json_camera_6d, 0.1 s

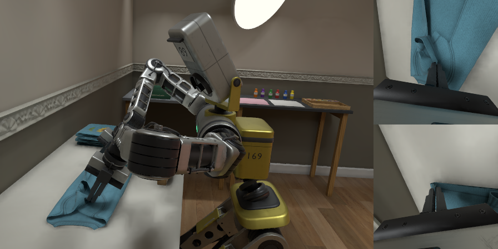R -330 134 1134, -69 70 20, 73 67 17, 5. L -266 205 870, -52 82 23, 85 51 13, 2. Base. Camera 1255, 6 -96 -27
{"right": {"position": [-0.330, 0.134, 1.134], "rotation": [0.013, -0.266, 0.964, 0.726, 0.665, 0.173], "gripper": 0.005}, "left": {"position": [-0.266, 0.205, 0.870], "rotation": [0.012, -0.263, 0.965, 0.853, 0.506, 0.128], "gripper": 0.002}, "base": [0.000, 0.000, 0.000]}

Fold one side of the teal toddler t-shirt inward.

{"right": {"position": [-0.328, 0.134, 1.134], "rotation": [0.013, -0.266, 0.964, 0.726, 0.665, 0.174], "gripper": 0.006}, "left": {"position": [-0.264, 0.205, 0.870], "rotation": [0.012, -0.263, 0.965, 0.853, 0.506, 0.127], "gripper": 0.000}, "base": [0.000, 0.000, 0.000]}
